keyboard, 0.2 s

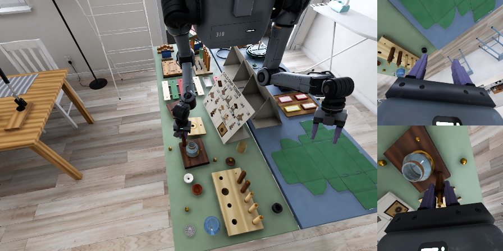R -60 844 596, 0 100 0, -99 0 12, 24. L 534 605 406, 9 91 -41, 79 -32 -53, 60. Base. Camera 974, -3 78 62, 100 3 0

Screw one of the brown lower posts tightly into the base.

R> z10
